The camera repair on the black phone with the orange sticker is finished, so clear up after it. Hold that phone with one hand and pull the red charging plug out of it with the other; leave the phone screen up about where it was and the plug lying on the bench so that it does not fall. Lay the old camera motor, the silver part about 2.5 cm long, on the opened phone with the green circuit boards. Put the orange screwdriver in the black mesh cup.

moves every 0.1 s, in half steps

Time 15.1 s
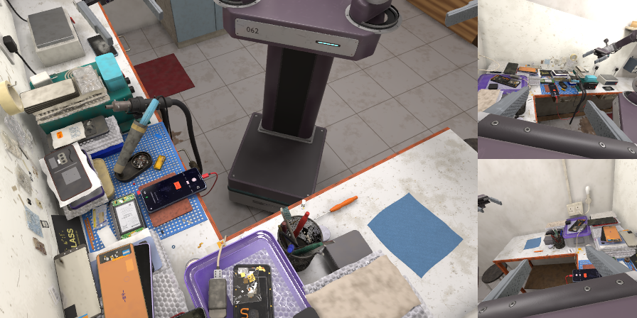C555 R448602402562538431425505435110e457542466 L592584367408537490489499599110e616541420

R500498500500500500488 L499498502500500500460
R500502488503506499500 L486508501500498500460
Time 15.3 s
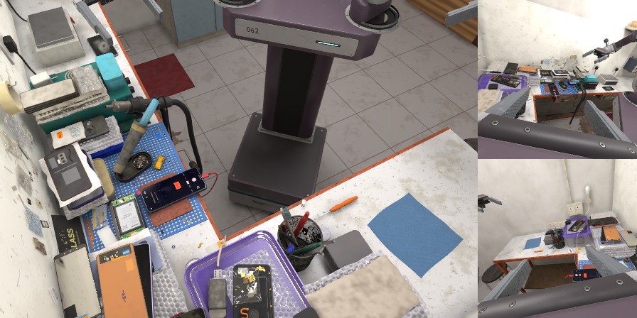C555 R447602402562538431424505435104e457542466 L592584367408537490489499599092e616541420

R498506471504516500500 L463524500501496498460
R495512447509528500500 L436542499502494496460
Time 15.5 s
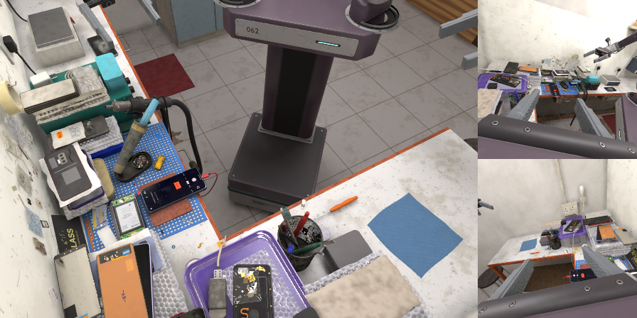C555 R447603398556540428420506441098e458542465 L587588367408537489487498599069e614539421

R494514424513538501500 L411558499503494495460
R493518412515544501500 L401566498503492495500
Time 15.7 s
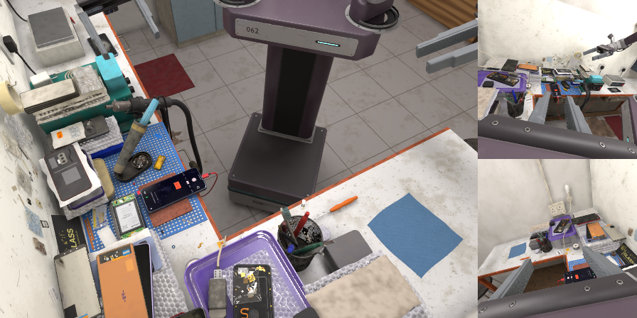C555 R447605389546544423412510454098e462539464 L576595366409539487485497599030e610537422

R492520407515546501500 L398568499501490494500
R493524409516544500500 L400568500501490494500
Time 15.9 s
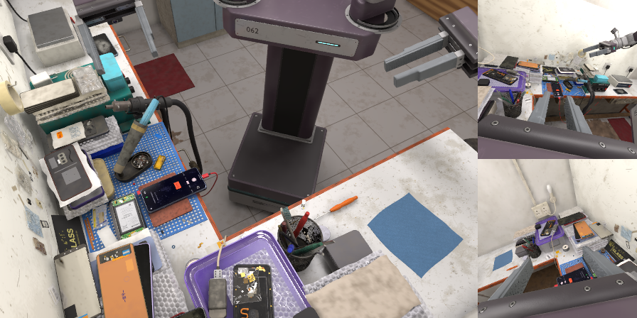C555 R446607378533549419406512469098e467537461 L565602366410540484481497598030e605536422

R494530415515540497500 L402568501504490493500
R496538425516540495500 L404568500504490493500
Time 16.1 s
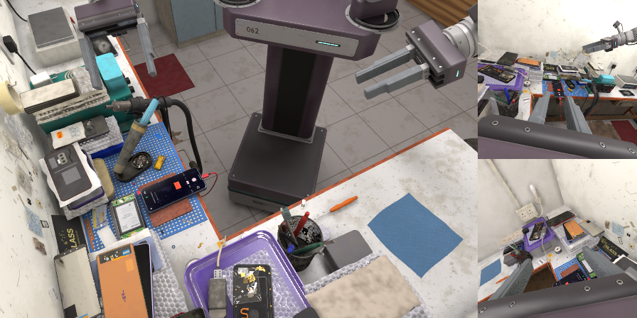C555 R445611369522553418403515483098e470537458 L555609366411543481478496597030e601535421

R498548433517540493500 L406570501501490494500
R501560444518540492500 L409574503501490494500
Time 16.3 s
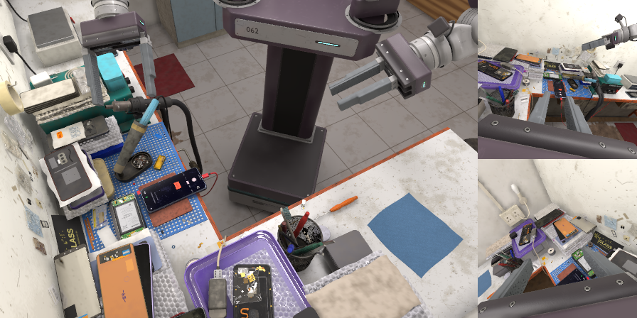C555 R445617362512558420402518498098e472537454 L544617366413544479474496597030e597536419

R505568453520540493500 L411576504503490495500
R507574463522542494500 L413578505503490495500
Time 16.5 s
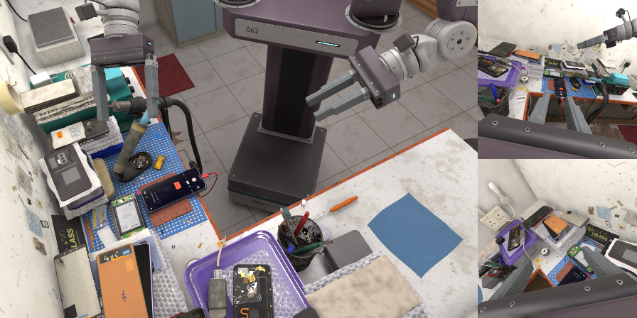C555 R446625358503564423403521514098e474539449 L535626366414546477471495596030e592538414

R508578473524542493500 L415580506501490494500
R510580482523542495500 L417582507501490494500
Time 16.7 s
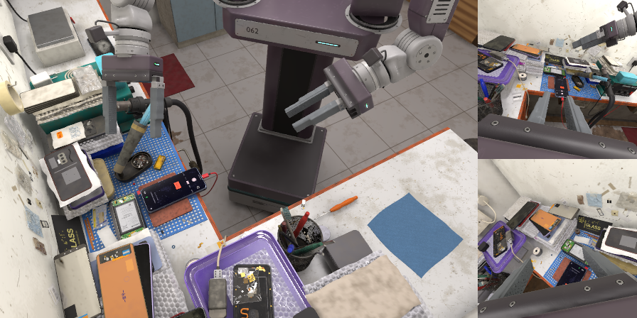C555 R447633355493571430407522531098e475541444 L525634366416548474468495595030e586541409

R509578487523542496500 L419584510503490495500
R511580492523542499500 L422586510503490495500
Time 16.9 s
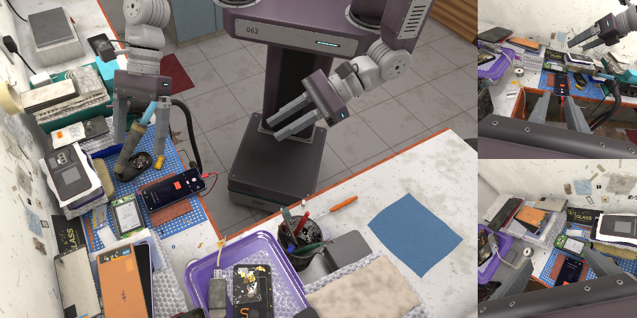C555 R447642353484577438413520546098e478544438 L517644367418550472465494593030e579547404

R512580495522542501500 L423588508500490496500
R514580496521542503500 L424588509500490496500
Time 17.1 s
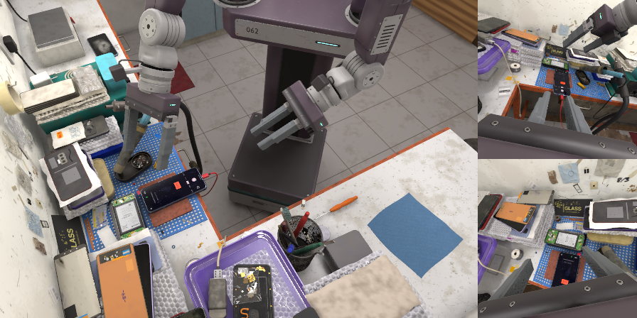C555 R449651353475582448422515560098e480548432 L508653368420552470462495592030e570554400

R514578496518542505500 L426588510500490496500
R514576496517544507500 L426586510502490496500
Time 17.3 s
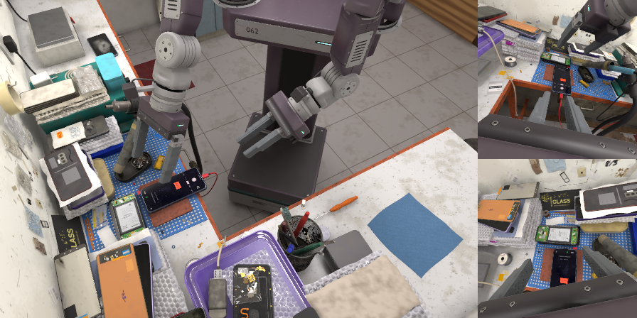C555 R450660352466584458432509573098e484554425 L500663369422553468459495591030e560561398

R511576497514544508500 L426586510503490495500
R512566500512538507500 L438574509500492496500
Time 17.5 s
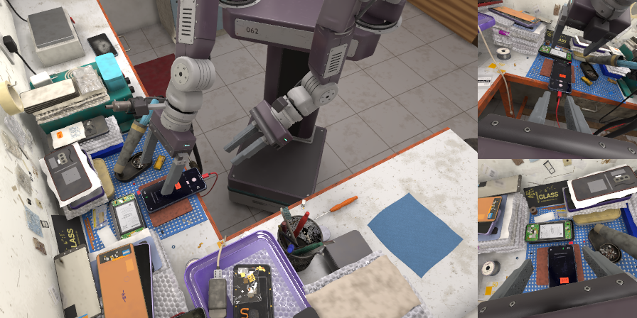C555 R451668352458585469444503583098e487562419 L493672370424555466456494590030e551569398

R510546499506528506500 L454554509499494497500
R509526500503518504500 L472530505
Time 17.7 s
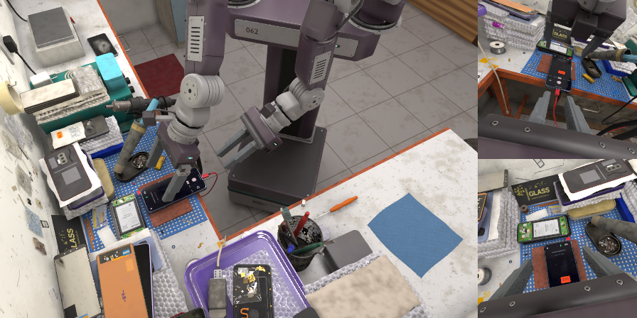C555 R452673352454585475452500588098e490569415 L488677370425556465454495589030e545575400

L490510501500498500500
hold
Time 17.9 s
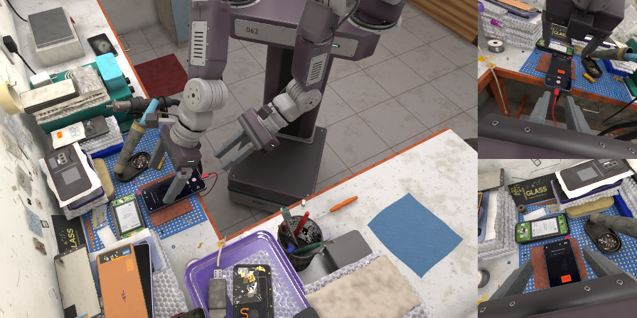C555 R452673352453585476454500589098e490571414 L488678370425556465454495589030e544577400

hold
L500498500
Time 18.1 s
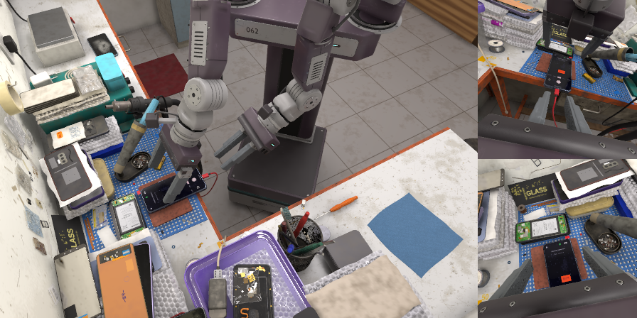C555 R452673352453585476454500589098e490571414 L488678370425556464454495589030e544577400

hold
hold
R501496503
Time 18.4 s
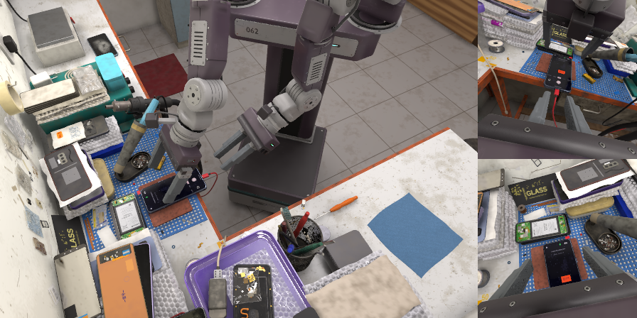C555 R452673352453585476454500589098e490571414 L487678370425556464454495589030e544577400

L501496503
hold
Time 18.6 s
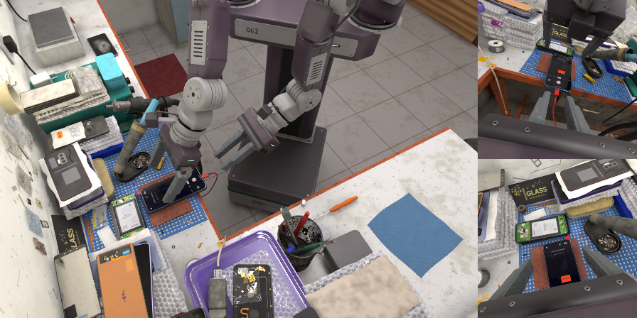C555 R452673352453585476454500589098e490570414 L487678370425556464454495589030e544577400

hold
R500500500 L500500500
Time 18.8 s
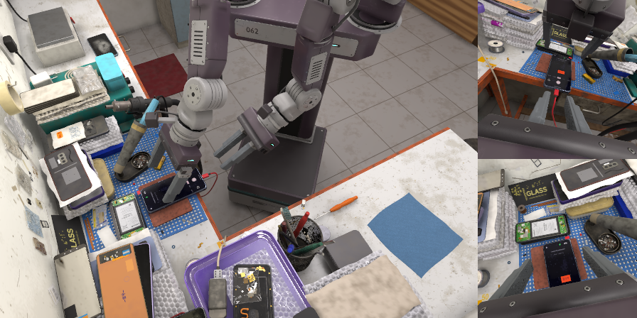C555 R452673352453585476454500589098e490570414 L487678370425556464454495589030e544576401

R496508500 L493504496
R489516499 L485510494
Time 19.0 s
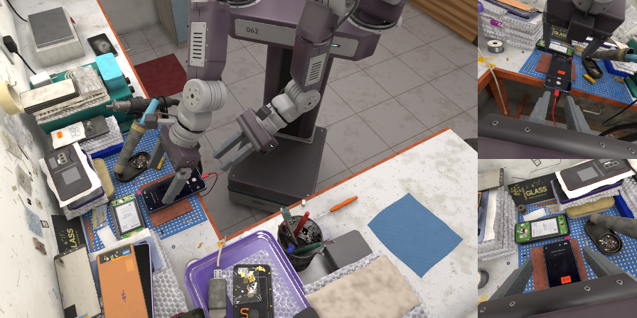C555 R451674352453585476454500589098e490571414 L486679370425556464454495589030e543577400

R484526496 L478516490
R483532493 L474520488
